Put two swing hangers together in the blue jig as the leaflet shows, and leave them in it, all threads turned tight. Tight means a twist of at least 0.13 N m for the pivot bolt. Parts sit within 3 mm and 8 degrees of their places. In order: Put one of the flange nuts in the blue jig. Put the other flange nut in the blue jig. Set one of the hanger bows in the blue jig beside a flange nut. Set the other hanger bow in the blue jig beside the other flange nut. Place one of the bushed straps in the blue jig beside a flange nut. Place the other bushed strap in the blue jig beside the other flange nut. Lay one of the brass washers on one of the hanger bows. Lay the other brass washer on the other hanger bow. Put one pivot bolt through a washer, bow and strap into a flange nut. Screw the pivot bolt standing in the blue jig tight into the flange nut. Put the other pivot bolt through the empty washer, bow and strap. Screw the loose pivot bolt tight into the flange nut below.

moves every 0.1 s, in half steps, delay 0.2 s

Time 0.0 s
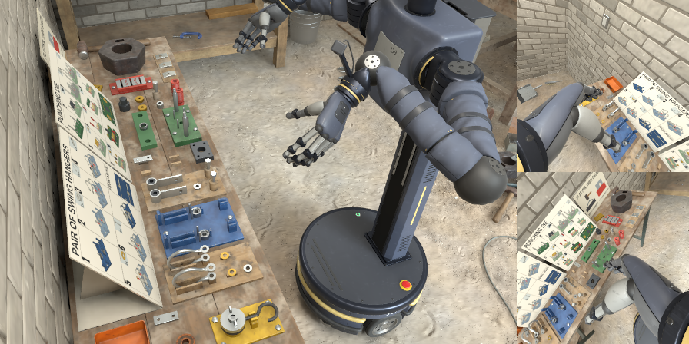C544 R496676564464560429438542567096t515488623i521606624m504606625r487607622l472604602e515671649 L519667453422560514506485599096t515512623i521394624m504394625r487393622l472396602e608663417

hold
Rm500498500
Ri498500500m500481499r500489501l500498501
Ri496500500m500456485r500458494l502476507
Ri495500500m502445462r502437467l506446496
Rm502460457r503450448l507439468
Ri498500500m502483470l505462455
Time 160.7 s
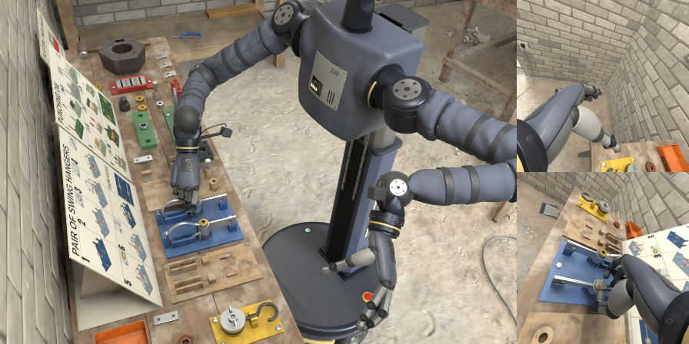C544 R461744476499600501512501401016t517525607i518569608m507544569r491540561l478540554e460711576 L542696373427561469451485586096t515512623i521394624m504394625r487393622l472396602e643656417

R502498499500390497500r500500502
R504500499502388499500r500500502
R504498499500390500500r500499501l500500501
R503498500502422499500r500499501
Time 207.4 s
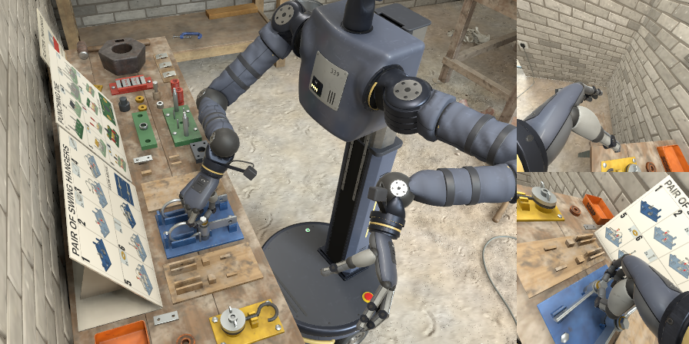C544 R468743456500600500435499424005t518533606i518559608m507545563r490541557l478541551e469718552 L542697372427561469451484586096t515512623i521394624m504394625r487393622l472396602e643656417

hold
R500500500t500503498i501496498
R500500500500498500500t500499500i500500501r501499500
R498500501500486500500t500498500i500502500
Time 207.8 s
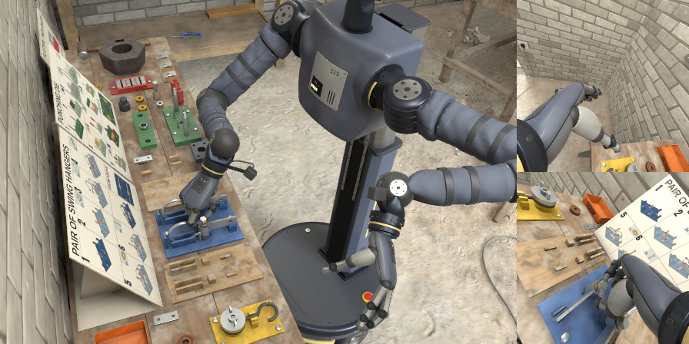C544 R468743456500600500435500424005t518533606i518559608m507545563r490542556l478542551e469718551 L542697372427561469451484586096t515512623i521394624m504394625r487393622l472396602e643656417

R498500501500472500500t500497500i500502499
R499500498500446500500t500496501i500503499
R499500498502416499500t499495501i499506500m500499503r500499502l500499502
R499500498502400499500t499497500i499505500m500498507r499499506l500498505
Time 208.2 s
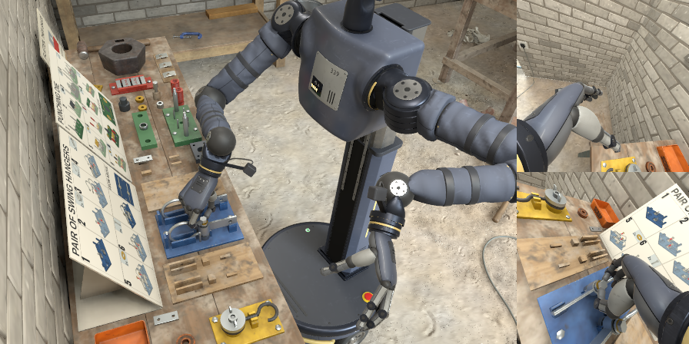C544 R468743456500600500448500415009t518530606i518562608m507545563r491541556l478542551e467717553 L542697372427561469451484586096t515512623i521394624m504394625r487393622l472396602e643656417

R499500498499396498500t500499499m500498507r499500505l500499504
R502500499499398498500m500500506r500500503
R502498499499400498500m500500505r500500502l500500502e477450470
R503498498500398497500r500500502
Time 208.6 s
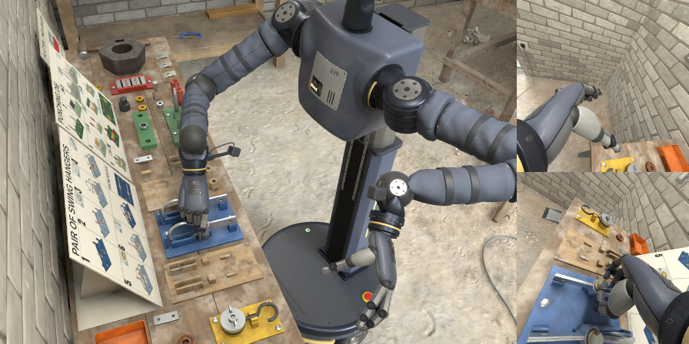C544 R468744456499600501517501401014t517526606i517567608m507543570r490541561l478540555e460709557 L542696373427561469451485586096t515512623i521394624m504394625r487393622l472396602e643656417

R500498497500394497500r500500502
R503500498500390497500r500500502l501500502
R502498499499390498500r500500502
R503498500500402500500r500500502
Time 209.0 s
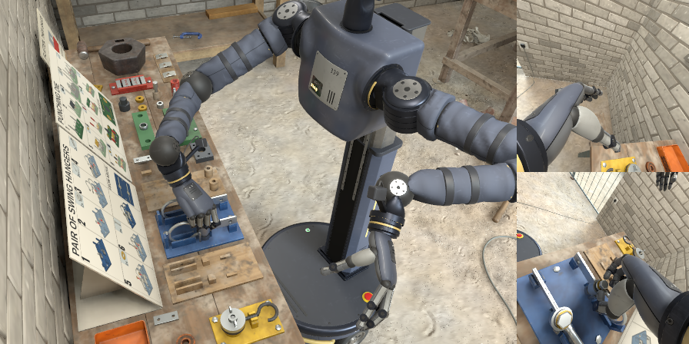C544 R468744455500600501581501441014t517526606i517567608m507543574r490541564l478540557e458701546 L542697373427561469451485586096t515512623i521394624m504394625r487393622l472396602e643656417

R503498500500442500500l500500501
hold
Rl500499501
hold
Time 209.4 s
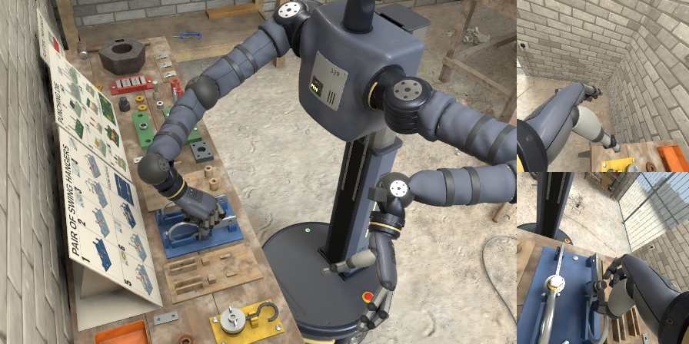C544 R469743455500600500600500492014t517526606i517567608m507543574r490540566l479540559e464693528 L542697372427561469451484586096t515512623i521394624m504394625r487393622l472396602e643656417

hold
Rt500502500i500498500
Rt500505500i501495500
R501500502501502502500
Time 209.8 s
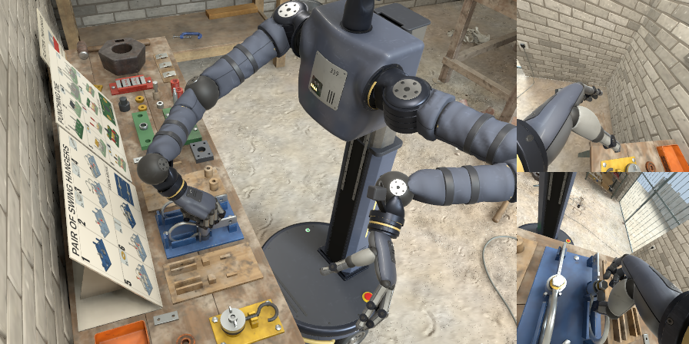C544 R469743455500600500600500492014t517526606i517567608m507543574r490540566l479539559e464693528 L542697373427561469451485586096t515512623i521394624m504394625r487393622l472396602e643656417

R500500503501506502500i501495500
R498500501500516500500t500502500i500495500
R500500500499532498500t500497500i500495500e481510535
R498500501500564500500t500499499i500499499
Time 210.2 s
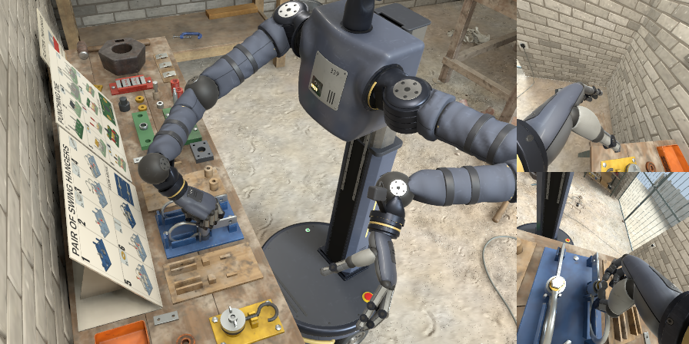C544 R469743455499600500599501489006t517531606i518562608m507543574r490540566l479539559e464693528 L542697372427561469451484586096t515512623i521394624m504394625r487393622l472396602e643656417

R497502502500594500500t501503498i501498498m500500499r500500499l500500499
R495500504498606501500t501508497i501496497m500500497r500500497l501500497
R497500502497608500500i501494497
R500500500497604500500t501507498i501492497m500500497r500500497l501501497e505548569
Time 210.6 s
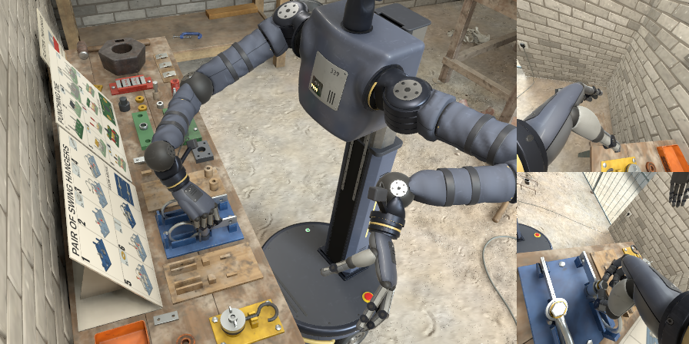C544 R468744455499600501580501440006t517531606i518560607m507543573r490540565l478539559e459698541 L542697372427561469451484586096t515512623i521394624m504394625r487393622l472396602e643656417

R500500500498602501500m500500497r500500497l501501497e519554548
R498500501498602501500m500500497
R498500504498602501500m500500497r500500497l500500498
R500500503500604500500m500500497l500500498
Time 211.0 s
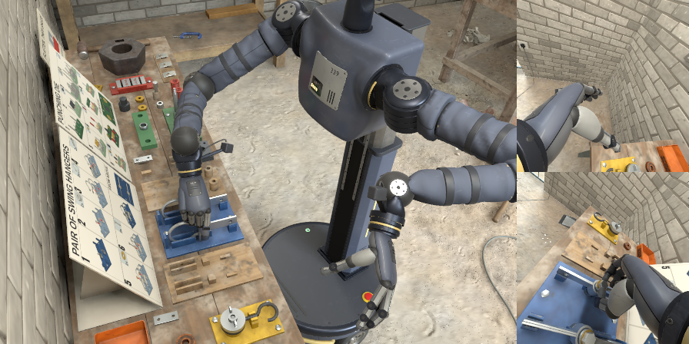C544 R468744455500600501517501401004t518532606i518560608m507543569r490540561l479540555e459707556 L542696372427561469451484586096t515512623i521394624m504394625r487393622l472396602e643656417

R498500501500610500500m500500497r500501497l500500498
R500500500500588503500
R500498500500544503500t500506497m500501498l500501499
R500500500501512502500r499501498
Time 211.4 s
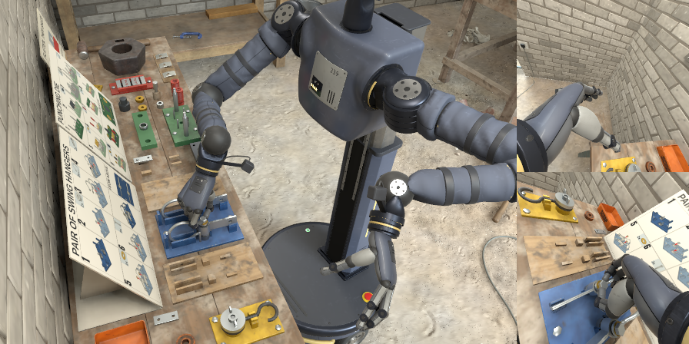C544 R468744456501600500444501417004t518532606i518560608m507543565r491541558l479540552e465715554 L542697373427561469451485586096t515512623i521394624m504394625r487393622l472396602e643656417

R498500501501502502500
Rm500501499r499501499l500501499
hold
hold
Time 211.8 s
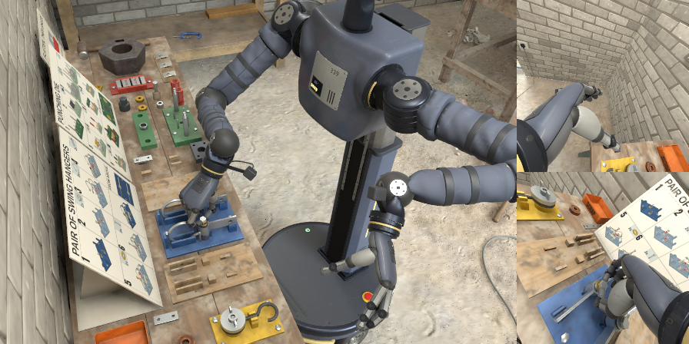C544 R468744456500600500435500424005t518533606i518560608m507544564r490542556l479541551e468717551 L542697373427561469451485586096t515512623i521394624m504394625r487393622l472396602e643656417

R500500500500498500500t500503498i501496498
R500500500500494500500t500500501i500499500
R498500501500482500500t500498500i500501500
R498500501500464500500t500496501i500502500
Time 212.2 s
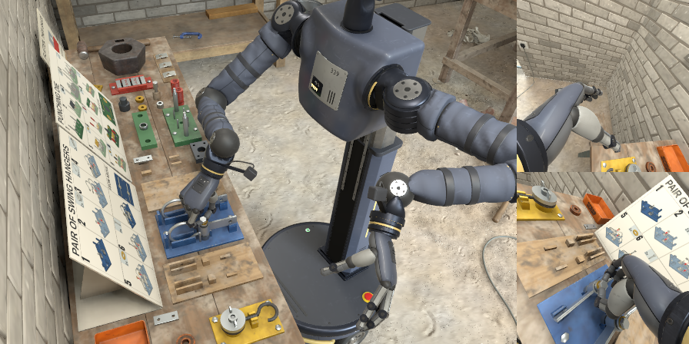C544 R468744456500600500436500423005t518533606i518560608m507545563r490542556l478542551e468717551 L542697372427561469451484586096t515512623i521394624m504394625r487393622l472396602e643656417

R500502500502434499500t500496500i500504500
R500500497502406499500t499496499i499506499m500499503r500499502l500499502
R499500498499396498500t499498499i499506499m500499506r501497503l500499503
R499498498499398498500i499503500r500499506l501497504
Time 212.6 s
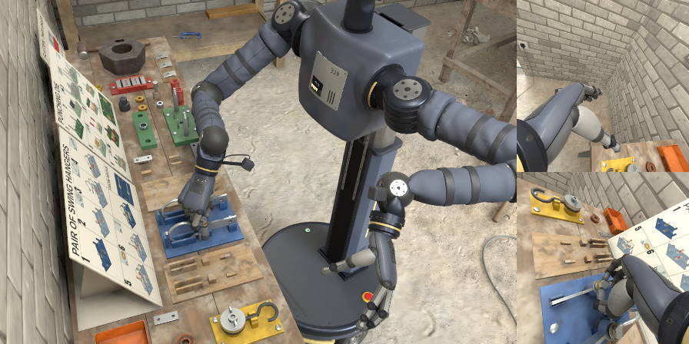C544 R468744456499600501468501405011t518528607i518564608m507545563r490542556l478542551e465714555 L542697372427561469451484586096t515512623i521394624m504394625r487393622l472396602e643656417

R499498498499400498500m499500506r500500504l501499505
R500498497500398497500i500499500m499500505r500500503e484454459
R503500498500396497500m500500504r500500502l500500503
R503498498500392497500r500500502
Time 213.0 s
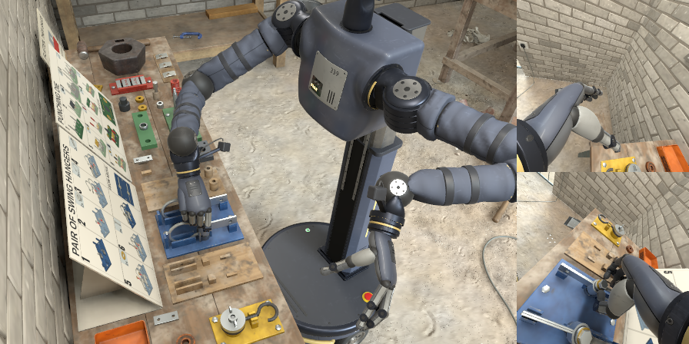C544 R468744456499600501541501409014t517527606i517568608m506544571r490540562l479539556e458706555 L542697373427561469451485586096t515512623i521394624m504394625r487393622l472396602e643656417

R504500499500390497500m500500501r500500502l500500502
R504498499500390500500m500500501r500500502
R503498500500418500500r500500502
R503498500502460499500
